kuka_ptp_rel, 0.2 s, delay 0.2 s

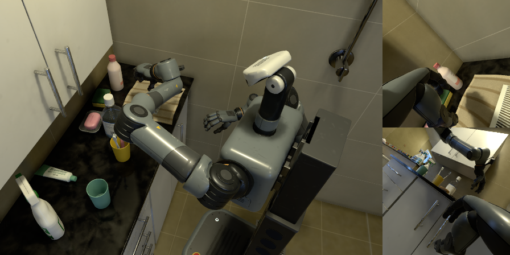R joints -41 13 24 122 107 -70 -86, 322 -285 761, 47 48 -74, 51 53 67, 49, tips 17 14 123, 27 79 125, 6 80 125, -16 80 121. L joints 105 24 -96 93 49 -66 92, 615 -166 1007, 28 4 -96, -94 24 -26, 55, tips 17 -13 124, 27 -84 125, 6 -84 125, -13 -40 67. Torso joints 603. Base. Camera -31 628 1893, 30 -58 -76, -86 -50 5

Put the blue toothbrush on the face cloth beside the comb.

R: PTP_REL {A1 -0.04, A2 0.01, A3 0.04, A4 0.07, A5 0.04, A6 -0.01, A7 0.04}
R: GRIP(49.7)
L: PTP_REL {A1 0.96, A2 5.32, A3 -2.76, A4 5.49, A5 -6.42, A6 3.81, A7 -2.10}
L: GRIP(56.4)
